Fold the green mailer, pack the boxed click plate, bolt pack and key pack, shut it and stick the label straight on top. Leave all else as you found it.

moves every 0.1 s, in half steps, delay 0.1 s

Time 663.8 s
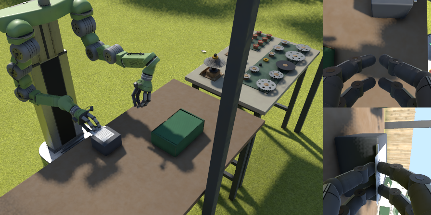C539 R417783558575521437516402487000t518493646i518506646m482506647r482494646e300776631 L475761582473591467423500563004t519510647i518490646m482491646r482510646e435722653

Ri500485492
Rm500484492
R498486499504500506500
R501464496514502515500
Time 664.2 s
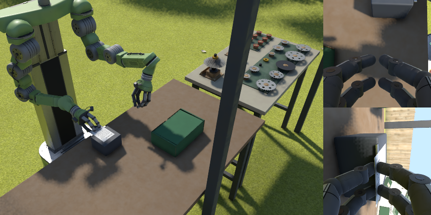C539 R417783558575522438517403485000t518494646i518506646m482506646r482494646e300775630 L475761582473591467423500563004t519510647i518490646m482491646r482510646e435722653

R506446494518500523500
R511438491520500523500t500508496
R512436489516498520500
R514432490512500515500
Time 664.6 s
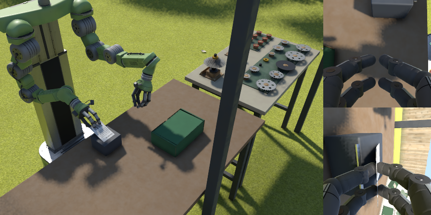C539 R419773557571539441530408475000t518494645i518506646m482506646r482494646e308775627 L475761582473591467423500563004t519510647i518490646m482491646r482510646e435722653

R524438504506500508500
R544452527
R561466550
R574476567499498497500
